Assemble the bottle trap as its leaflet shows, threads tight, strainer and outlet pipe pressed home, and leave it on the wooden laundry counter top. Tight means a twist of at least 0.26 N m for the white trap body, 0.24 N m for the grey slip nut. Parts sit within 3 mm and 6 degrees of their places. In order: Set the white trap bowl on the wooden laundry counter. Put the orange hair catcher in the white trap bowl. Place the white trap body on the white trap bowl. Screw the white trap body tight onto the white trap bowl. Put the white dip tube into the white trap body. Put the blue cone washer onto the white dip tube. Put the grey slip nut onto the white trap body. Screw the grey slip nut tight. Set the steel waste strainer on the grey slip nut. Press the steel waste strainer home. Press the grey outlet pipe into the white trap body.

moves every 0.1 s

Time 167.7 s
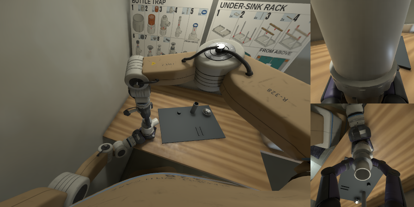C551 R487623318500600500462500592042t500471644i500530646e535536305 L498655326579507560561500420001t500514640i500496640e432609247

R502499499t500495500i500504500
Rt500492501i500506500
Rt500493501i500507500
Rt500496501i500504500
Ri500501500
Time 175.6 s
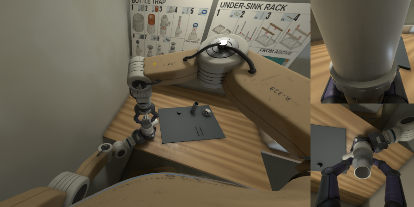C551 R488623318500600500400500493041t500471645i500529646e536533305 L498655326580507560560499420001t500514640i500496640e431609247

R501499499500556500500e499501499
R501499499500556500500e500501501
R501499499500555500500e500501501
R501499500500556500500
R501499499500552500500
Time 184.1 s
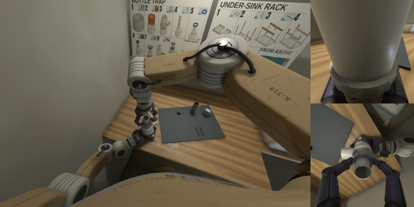C551 R488623318500600500410500457041t500472645i500530646e536534305 L498655326579507561561500421001t500514640i500496640e432609246

R502499499500555500500e499497499
R501499499500556500500
R501499499500556500500e499502499
R501499499500556500500e500500501
R501499499500555500500
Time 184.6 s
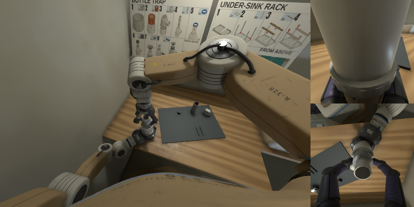C551 R489623318500600500414500550041t500472645i500530646e536534305 L498655326579507560560500420001t500514640i500496640e432609246

R501499499500556500500e500507501
R502499499500552500500e500501500
R501499498500534500500
R501499498500513500500
hold
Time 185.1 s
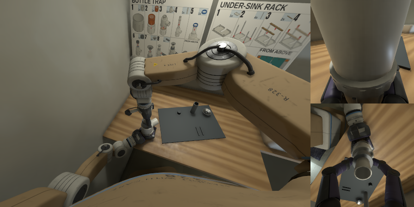C551 R489624318500600500466500594041t500472645i500530646e537535305 L498655326579507560560500420001t500514640i500496640e432609246

R501499499500500500500
hold
Rt500524492i500463485
R501498499t500508498i500486497
Rt500499500i500501500
Rt500497500i500503500
Rt500496500i500505500
Rt500493500i500506500
hold
Ri500502500
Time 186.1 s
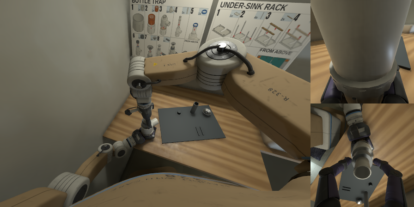C551 R488624319500600500466500594055t500465646i500536647e537535305 L498655326579507560561500420001t500514640i500496640e432609246

hold
hold
R501498499500497500500
R501498499500478500500
R501498498500458500500
R502498498500447500500
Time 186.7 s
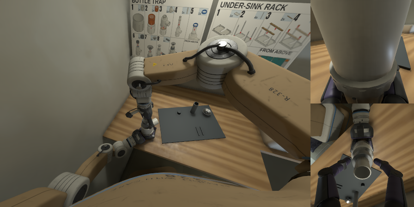C551 R488623318500600500448500585058t500463645i500537647e536534305 L498655326579507560561500420001t500514640i500496640e432609246

R502498499500445501500e498486497
R501498500500444501500
R501498499500444500500
R501498499500445500500
R501499499500444500500e499498499
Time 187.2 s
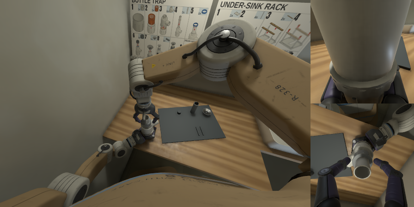C551 R489623318500600500400500495058t500462645i500537647e535527303 L498655326579507560561500420001t500514640i500496640e432609246

R501499499500445501500e501502501
R501499499500445501500e501502501
R501498499500444500500e499502500
R501498498500444500500e499502500
R501499498500445500500e500500500
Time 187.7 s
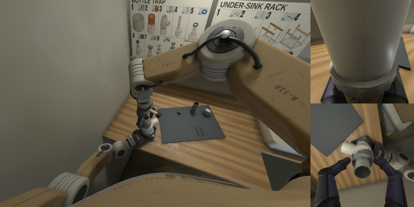C551 R488623318500600499440500420058t500462645i500537647e535527303 L498655326579507560561500420001t500514640i500496640e432609246

R501499499501444500500e498501499
R501499499501443500500e498501499
R501498499500443500500e500500500
R502498499500444500500e500500500
R501498499500444500500e500500500
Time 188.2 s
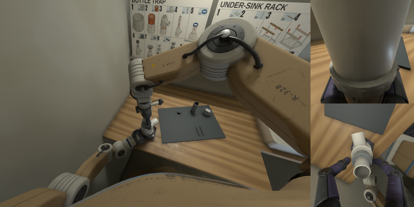C551 R489623318500600500534500406058t500462645i500537647e535527303 L498655326579507560561500420001t500514640i500496640e432609246

R501499499500444500500e501502501
R501499499500444500500
R501499499500445501500e500499500
R501498499500444501500e500500500
R501499499500444500500e501503501
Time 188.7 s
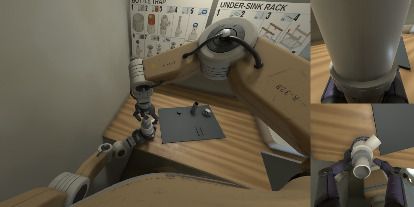C551 R489623319500600500597500476058t500462645i500537647e535527303 L498655326579507560561500420001t500514640i500496640e432609246

R501499499500445500500e499503500
R501498498500443500500e500500500
R501498499500445501500e500500500
R501499499500444501500e500500500
R501499499500444500500e500500500
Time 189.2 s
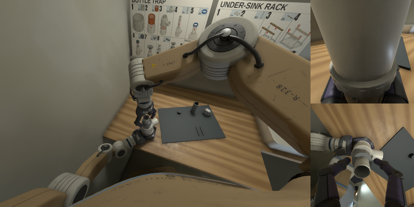C551 R489623318500600499567500574058t500462645i500537647e535526303 L498655326579507560561500420001t500514640i500496640e432609246

R501498499500444500500e500500500
R501498499500448500500e500501500
R501499499500466500500
R501499498500487500500
hold
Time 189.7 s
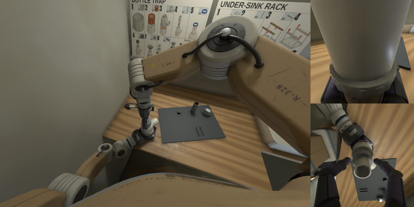C551 R489623318500600500504500600058t500462645i500537647e534526303 L498655326579507560561500420001t500514640i500496640e432609246

hold
R501500499t500506501i500494500
Rt500512501i500488500
R502500499t500508500i500492500
R502500498t500507498i500488497
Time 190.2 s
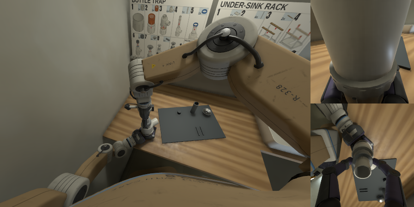C551 R489623318500600500504500600045t500470646i500531647e535526303 L498655326579507560561500420001t500514640i500496640e432609246

Rt500518494i500471490
R501500498500503500500t500530488i500456479
R501500499500520500500t500531487i500455478
R501499499500539500500t500532486i500454477
R501499499500549500500t500532487
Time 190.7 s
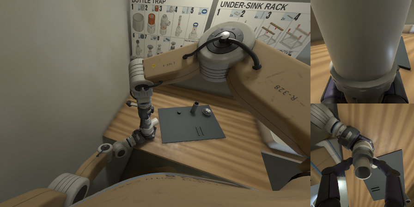C551 R489623318500600499539500592041t500472645i500529646e535528304 L498655326579507560561500420001t500514640i500496640e432609246

R501499499501552500500t500531487
R502499499501552500500
R502499499500551500500
R502500499500551500500e500508500
R501500499500552500500
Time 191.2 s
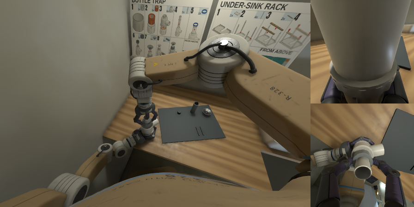C551 R489623318500600500594500534041t500471645i500529646e537533305 L498655326579507560561500420001t500514640i500496640e432609246

R501500498500552499500e497501499
R502500498500551499500e498499500
R502500499500551499500
R502500499500552500500e500500500
R502500498500553500500
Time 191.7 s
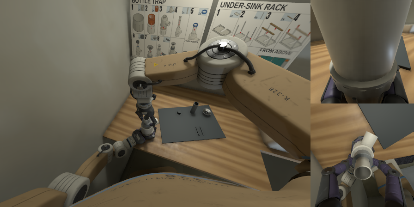C551 R488624318500600500584500446041t500471645i500529646e537534305 L498655326579507561561500421001t500514640i500496640e432609246

R502500498500552499500e498500500
R502500498500551499500e498500500
R502500498500549499500
R501500498499531500500
R501500498499513500500
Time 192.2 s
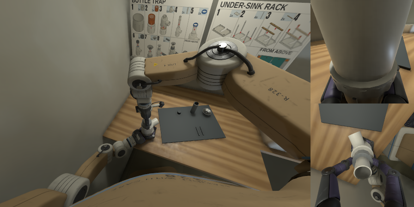C551 R489624319500600500517500401041t500471645i500529646e537535305 L498655326579507561561500421001t500514640i500496640e432609246

hold
hold
R502500498500517500500e499494499
R502500498500532500500
R502500498500527500500
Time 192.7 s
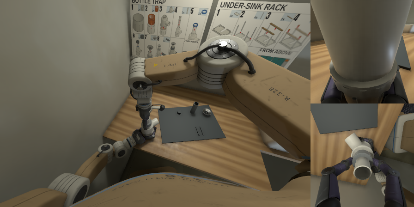C551 R489624319500600500489500401041t500471645i500529646e537534305 L498655326579507561561500421001t500514640i500496640e432609246

R501500498499512500500
hold
hold
R502500498500517500500e500498500
R502500498500533500500
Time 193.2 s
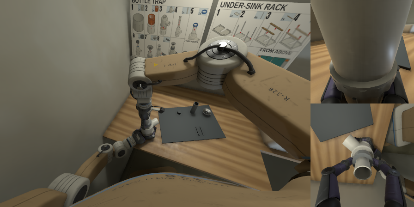C551 R489624319500600500468500405041t500472645i500529646e537534305 L498655326579507561561500421001t500514640i500496640e432609246

R501499498500528500500e498499498
hold
hold
hold
R502499498500518500500
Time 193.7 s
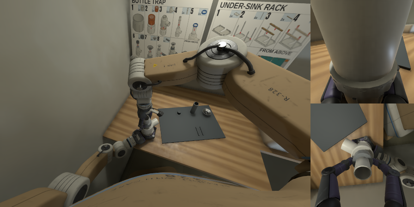C551 R489624318500600500451500413041t500471645i500529646e536534305 L498655326579507561561500421001t500514640i500496640e432609246

R502500498500533500500e500503499
R501500498499527500500
R501499498
R501499498500502500500
hold
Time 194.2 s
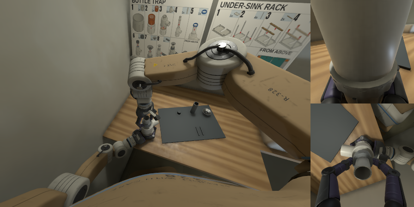C551 R489624319500600500426500432041t500472645i500529646e537535305 L498655326579507561561500421001t500514640i500496640e432609246

hold
R501499498500517500500e499499499
R501499498500533500500
R501499498500527500500e500501501
hold
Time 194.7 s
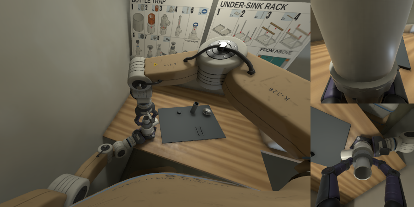C551 R489624318500600500409500459041t500472645i500529646e537535305 L498654326579507561561500421001t500514640i500496640e432609245

hold
hold
R501499498500518500500e498499498
R501499498500533500500
R501499499500527500500
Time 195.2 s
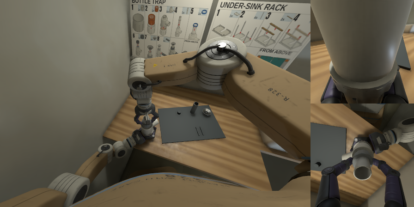C551 R489624318500600500402500481041t500472645i500529646e537535305 L498655326579507561561500421001t500514640i500496640e432609246

hold
R501499498500502500500
R501499498
R501499498500503500500e499497500
R501499499500518500500e499496500
